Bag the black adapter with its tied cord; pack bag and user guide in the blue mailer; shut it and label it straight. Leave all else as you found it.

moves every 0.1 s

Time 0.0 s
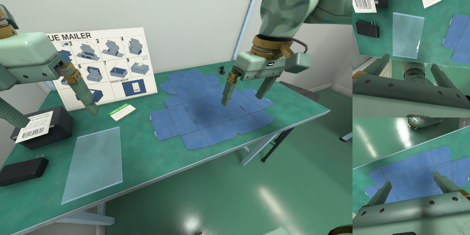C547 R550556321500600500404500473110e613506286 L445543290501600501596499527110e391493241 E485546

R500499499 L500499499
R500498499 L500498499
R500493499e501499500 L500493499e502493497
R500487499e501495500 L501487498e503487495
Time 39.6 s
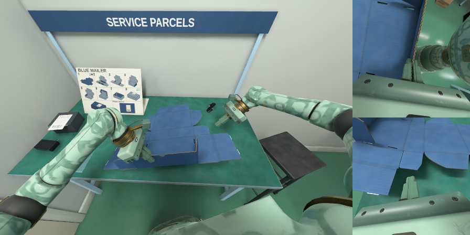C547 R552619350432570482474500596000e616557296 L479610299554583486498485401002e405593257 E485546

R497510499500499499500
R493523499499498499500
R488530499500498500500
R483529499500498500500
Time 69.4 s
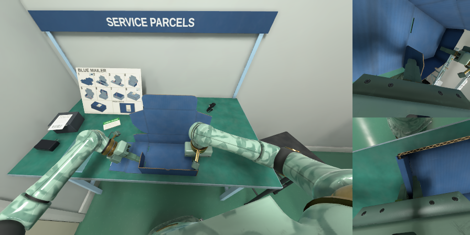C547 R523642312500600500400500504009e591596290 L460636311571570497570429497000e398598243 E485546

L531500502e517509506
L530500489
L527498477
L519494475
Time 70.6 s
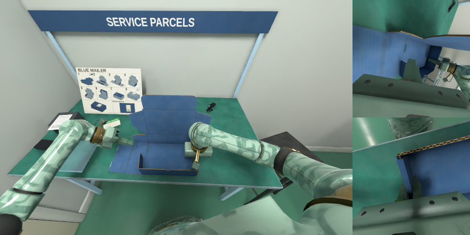C547 R523641312500600500400500503009e592596290 L447625327574565518566425498000e396595245 E485546

L465513538511488496500
L467515540511488496500
L479515544509490497500
L493513544505494499500
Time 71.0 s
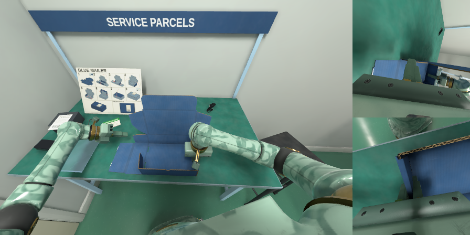C547 R523641312500600500400500503009e592596290 L435631344573557537562422498000e401596251 E485546

L501508529502497500500
L502503511
hold
R500499499
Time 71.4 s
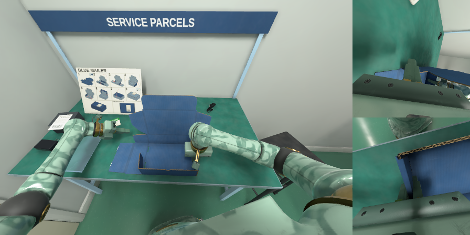C547 R523642312500600500400500503009e592596290 L436633349573557538562422498000e406594257 E485546

hold
hold
hold
L501500500
hold
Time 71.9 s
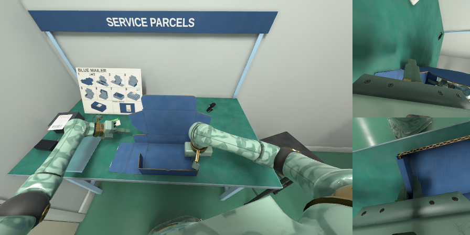C547 R523641312500600500400500503009e592596290 L436633349572557538563422498000e406594257 E485546

hold
L500500499
hold
L510501503
L527503509
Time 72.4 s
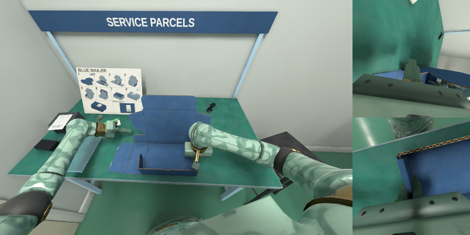C547 R523641312500600500400500503009e592596290 L439633350572557538563422498000e406594257 E485546

L535504503
L528503485
L517502469
L510503463
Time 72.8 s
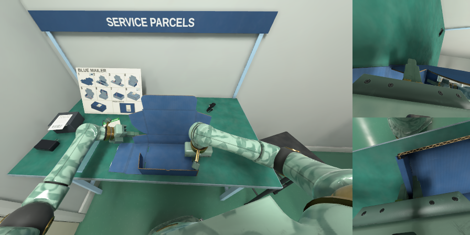C547 R523641312500600500400500503009e592596290 L449635343572558539563422498000e408599252 E485546

L513503465
L521502470500501500500
L530503476
L534502483
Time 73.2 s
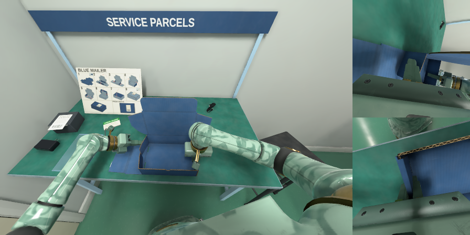C547 R523642312500600500400500503009e592596290 L458635332572557539563422498000e406605240 E485546

L536503489e516511494
L534503496
L531502507
L527499519
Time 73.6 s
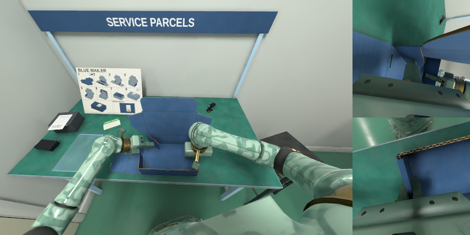C547 R523641312500600500400500503009e591596290 L471636331572557538563422498000e413608240 E485546

R500500500500500501500 L511490514
R500500500500500502500 L488478492
R500499499500499502500 L468473475497503500500
R500499498500499502500 L458476471493509500500
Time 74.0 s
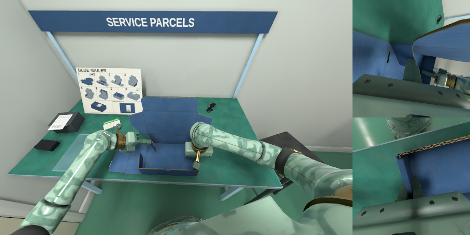C547 R523641312498600500400498503009e592596290 L466628329574558534563422498000e409606241 E485546

R501499500500500503500 L453481476491512500500
R501499501500500503500 L450486479490513499500e467475503
R501499500500500503500 L448492481489513499500e474476507
R500499499501500503500 L446499485489513499500
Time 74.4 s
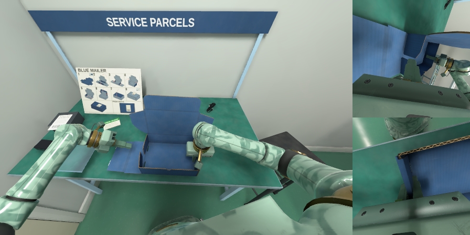C547 R524641312494600500400494503009e594596288 L445624320578561512562421498000e395596241 E485546

R500499500501500503500 L444504489491512500500
R500499500500500503500 L444507493493509500500
R501499499500500503500 L445510496496506500500
R501499499500500503500 L447515498
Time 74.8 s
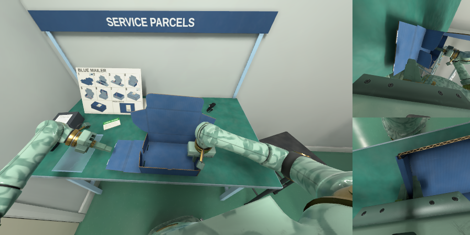C547 R524641312491600500400491503009e596596287 L423628318579561497561421498000e389587247 E485546

L459526500
R500499500500500502500 L477541501
R500499500500500503500 L492539500
L499521499
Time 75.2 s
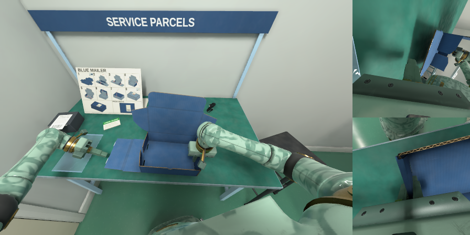C547 R524641312488599500401488503009e597595285 L414642318579561497561421498000e394586254 E485546

hold
hold
L499500500
hold
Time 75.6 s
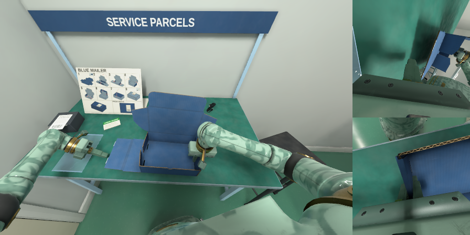C547 R524641312488599500401488503009e598595285 L414642318579562497562421497000e394586254 E485546

hold
L514499499
L528498499
L535496498
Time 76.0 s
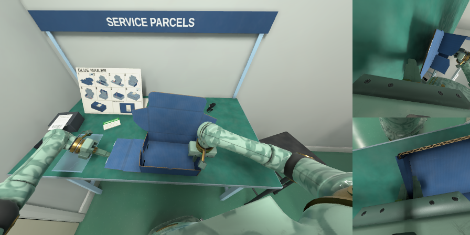C547 R524641312488599500401488503009e597595285 L421642318578562497562422498000e394589252 E485546

L534493499500499499500
L532490499
L532486499
R494498499500500502500 L534484498
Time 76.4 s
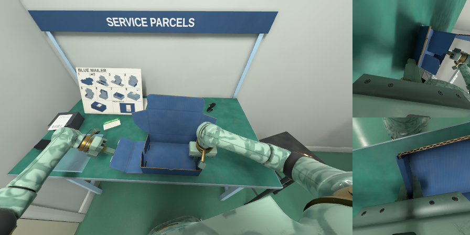C547 R526642312492600500400492503009e597595286 L433637318578562499562422498000e394592247 E485546

R494498499500500501500 L534482498
R496500500501500499500 L532481498499501500500
R498500500500500496500 L528480498
R497499500500500497500 L528480499e504503501
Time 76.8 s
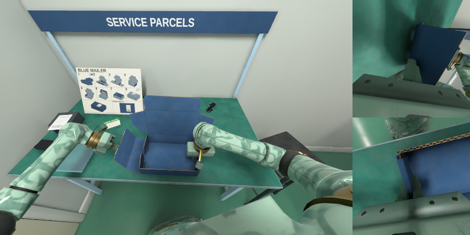C547 R524642312495600500400495503009e595596288 L444629317578562498562422498000e394592246 E485546

R497500500500500498500 L528480499
R499500499500501497500 L528481499
R499500499500500496500 L527482499500500501517
L519488499501500507500
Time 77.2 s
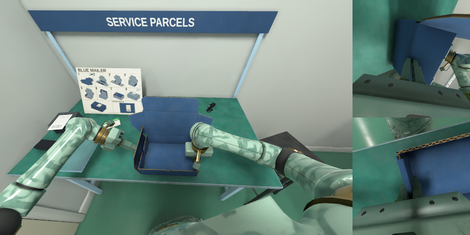C547 R523641312499600500400499503009e592595290 L456621317578563497563422499006e396593248 E485546

L510494500501500514528
L506498500501500518500
L505500500501500519518
L504503500501500519500
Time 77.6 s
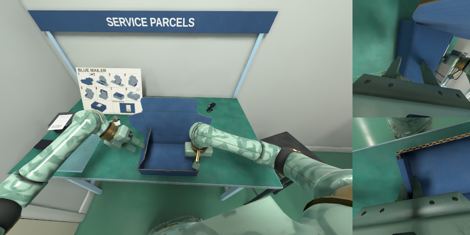C547 R523642312499600500400499503009e592595290 L460620317558581498581442497052e395588253 E485546

L504504500500500519513
L505505500500500520500
L506504500501500519500e511491519
L507504500501500519500e514491519
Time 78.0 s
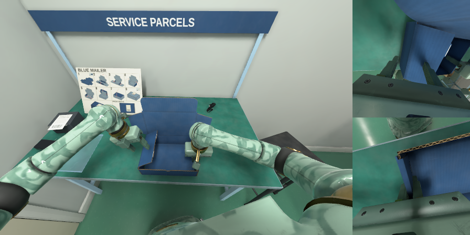C547 R523642312500600500400500503009e592595290 L462622317533594499594467497065e398584261 E485546

L507504500501500519503e515489521
R500500500501500500500 L507503500501500519500e517487523
L508505500500500519495e519489522
L508515499500500515500
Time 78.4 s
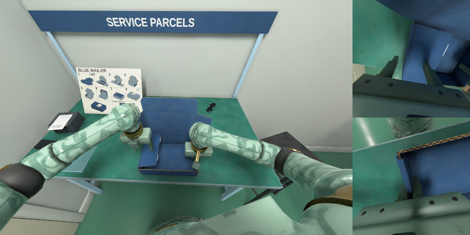C547 R523642312500600500400500503009e592595290 L466625317506600500600494497062e405579270 E485546

L507524499500500510500
L503518499
L501507499
hold
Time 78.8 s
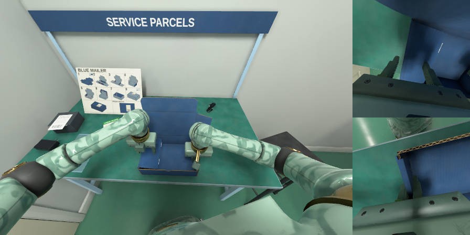C547 R523642312500600500400500503009e592595290 L467630316500600500600500497062e409581272 E485546

hold
hold
hold
L501509495500500501485
L501518492500500501474
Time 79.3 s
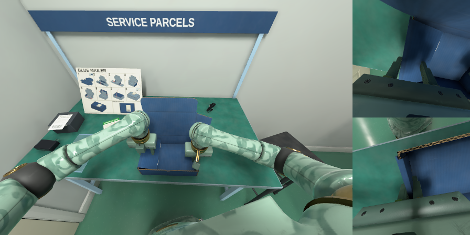C547 R523642312500600500400500503009e592595290 L467632316500600500600500498048e409581271 E485546

L498521496504500500500
R499500500 L499523500507500499500
L499520506512500499500
L499514510515500500495
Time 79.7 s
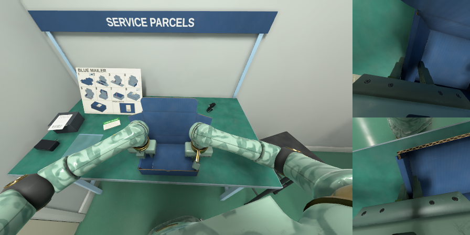C547 R523642312500600500400500503009e592595290 L466640317500599513600500498033e408587266 E485546

L498509512517500500500
L500507512517500500492
L500505512517500500494
L500505511516500500490
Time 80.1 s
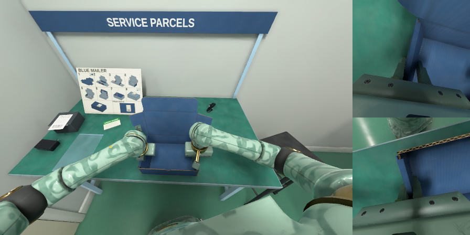C547 R524642313500600500400500503009e592595291 L466641321502594533600499497028e406591261 E485546

L498505509511500501490
L496504505505499501490
L496505504502498502490
L495505504502498502490
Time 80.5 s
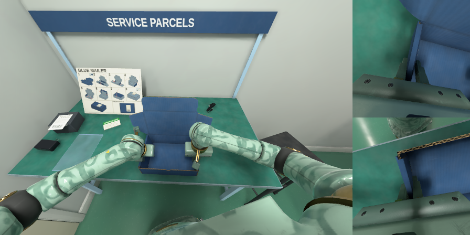C547 R523642312500600500400500504009e592595291 L465641322504591541600497497020e403592258 E485546

L496505503502499503490
R498500499500499500500 L497505503502499503490
L497505503501499503491
L498505503501499503492
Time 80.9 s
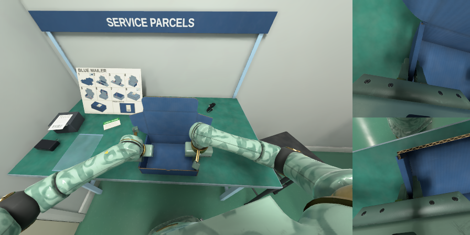C547 R524642312500600500400500504009e592595291 L463641323504591542600498497010e403592257 E485546

L499505503501499503493
L501505503501499502495
L502505502501499502495
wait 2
L501508502501499501507
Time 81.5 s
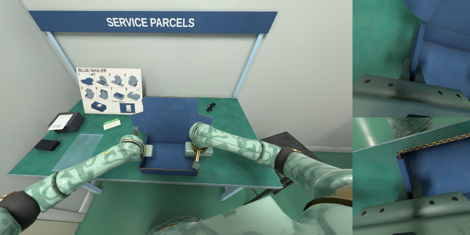C547 R524642312500600500400500504009e592595291 L463641323503591542600499496008e403592257 E485546

L501511502
L501513502
L501515502500498501507
L501517501
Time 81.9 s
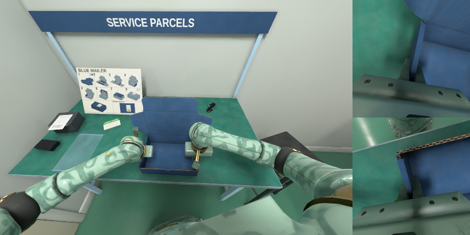C547 R524642313500600500400500504009e592595291 L463642323503590543600499496010e403592257 E485546

R498500500 L501516501
hold
hold
hold
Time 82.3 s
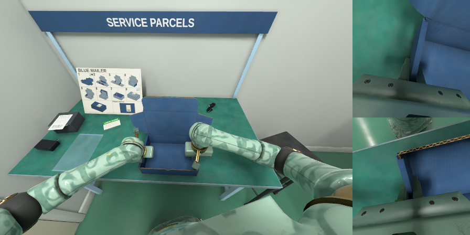C547 R524642312500600500400500504009e592595291 L463644323503591542600499496009e403593257 E485546

R498500500500499500517 L501502500500498502514
R498495500500499500520 L501493500500498502517
R499476500 L501480496499499501500
R501456499e503478521 L501469491
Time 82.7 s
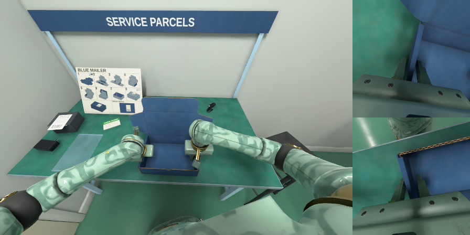C547 R523635312500600501400500503029e592593292 L464638321502591541600499497026e403592257 E485546

R502446499500499500500e504469526 L500466488498499501500
R507448501500497500503e508465525 L499467487497499501504
R527460504499490500500e525469508 L499466488496500500500
R548474505499482500500e543476486 L498467488496501500505
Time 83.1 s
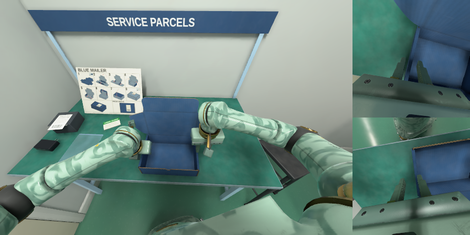C547 R528617312500600501400500496032e598580300 L464626317501593538600500498030e401587260 E485546

R562485506499477500500e552480468 L489471491495506502500
R566492507499475499500e552480460 L478477493494512504505
R567496509499473498500e548476457 L469483496492517505500
R566497513499472497505e540472461 L466487498492518506505
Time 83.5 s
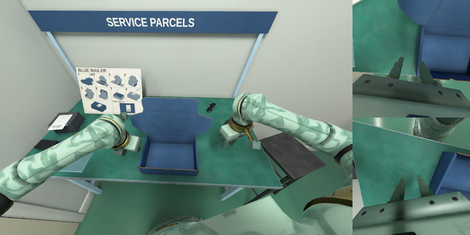C547 R554613316500600500408500462032e618572285 L455616314502595530598504482040e394580260 E485546

R564499522499470494500e526476473 L464491500492519506500
R560502530498467491510e512487487 L462495501492521506505
R550505537497468488500e498504501 L461497502492521506500
R542506542498469486506e488515511 L460496502492521507505
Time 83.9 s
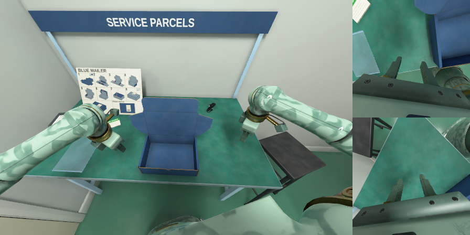C547 R581614330513599499439508421050e625566278 L438614314500598518586509450055e386574256 E485546

R536506545498470485500e482522516 L461496501492521507500
R534507546498470485507 L461496501493521506505
R532507547498470484500 L461496502493521506500
R532507547498470484506e478520514 L461496502493521506505
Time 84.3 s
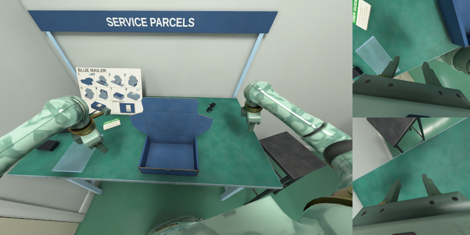C547 R595617349533594506481513403063e616576285 L421612315495600508565510425065e382570253 E485546

R531506547498470484500e480515513 L461496502492521507500
R531506548499470484507e483510512 L460496502492521507505
R531506548499470485500 L460495502493521507500
R531505549499470485506 L460495502493521506505
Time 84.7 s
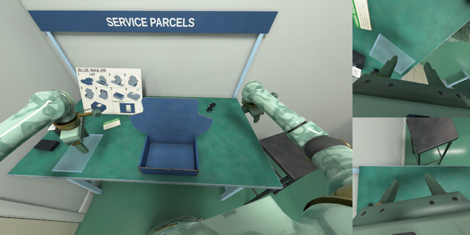C547 R608620369546586520526508404076e609580290 L404610316487599500538505408075e380567252 E485546

R530505549499469485500 L460495502493521506500
R527505546499471485500 L463496502493520506500
R518502529500481490500 L477497501496513504500
R506500511 L492499500
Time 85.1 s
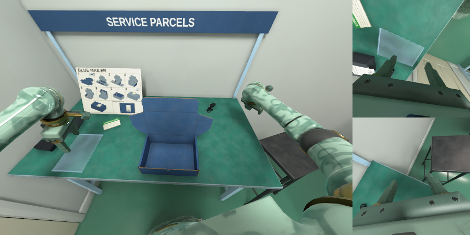C547 R618622384551579534556499417076e607577295 L392609317480598497515500401075e379566251 E485546

L499500499500500501500
R499499500
hold
hold
hold
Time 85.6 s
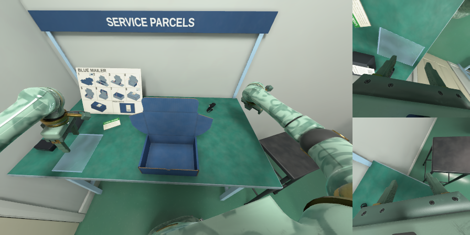C547 R617622385551579535556500417076e607577295 L391609317480598496516500401075e379566251 E485546

B500500505
B500500517
B500500535
B500500551
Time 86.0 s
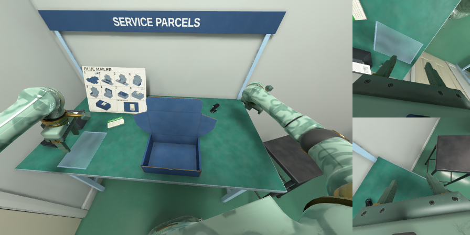C547 R617622385551579535556500417076e605577297 L391609317479598496516500401075e378566249 E485546

B500500560
B500500563
B500500560
B500500551
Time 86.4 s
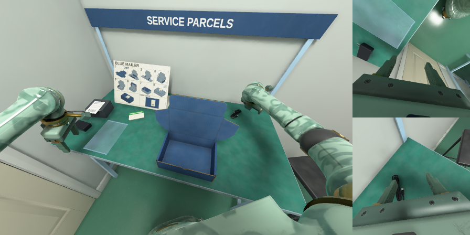C547 R617622385551579535556500417076e607577295 L391609317480598497516500401075e379566251 E485546

B500500536
B500500518
hold
hold
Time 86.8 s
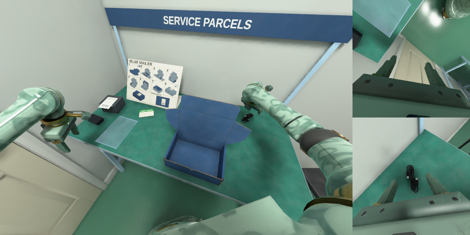C547 R617622385551579535556500417076e607577295 L392609317480598497516500401075e379566251 E485546

hold
hold
R503519503500500500496
R507539507500501500500
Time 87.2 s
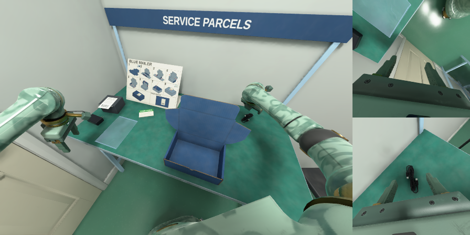C547 R618624385551579535556500417074e606577296 L392609317480598497516500401075e379566251 E485546

R509546509500501500496
R509540509500500500496
R508531507500500500496
R506522504501500500496
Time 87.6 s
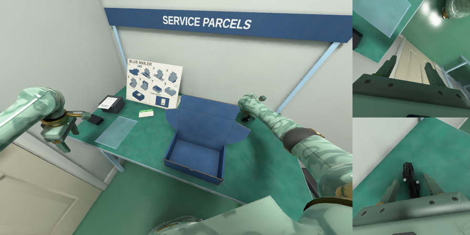C547 R622642389551579533555500416066e598581300 L392609317480598497516500401075e379566251 E485546

R504511502
hold
hold
R499499500500499500496
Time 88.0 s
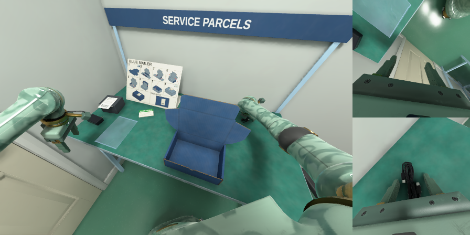C547 R623645389551579534555501416064e596581301 L391609317480598497516500401075e379566251 E485546

hold
R500500500500500500496
hold
R500499499500500500496
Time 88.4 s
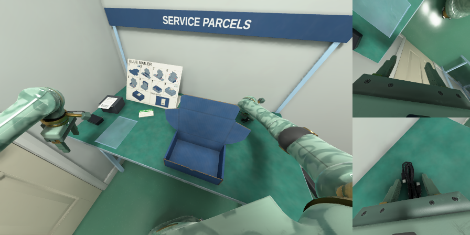C547 R623645389551579534555500417056e596581301 L391609317480598497516500401075e379566251 E485546

R500499499
R500500500500500500496
R500500500
R500499500500500500496
